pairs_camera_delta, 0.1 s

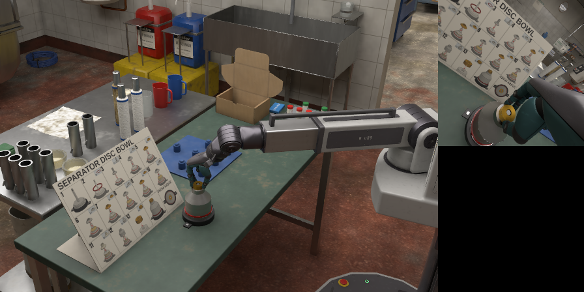R -70 125 1643, -1 87 50, -81 -30 50, 22, tips 11 27 121, 25 65 123, 6 65 122, -8 29 64, -18 31 57. Base. Camera 1077, 1 -86 -51

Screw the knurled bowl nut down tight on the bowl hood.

position x=-1 y=+2 z=-1 rotation rx=+0.1 ry=+21.9 rz=+12.6 grip=-15 thumb thumb_x=+13 thumb_y=+33 thumb_z=-15 index index_x=-5 index_y=-20 index_z=-6 middle middle_x=+0 middle_y=-10 middle_z=-4 ring ring_x=+0 ring_y=+0 ring_z=-1 little little_x=+1 little_y=+0 little_z=+1 | base forward=+0 left=+0 turn_left=+0.0
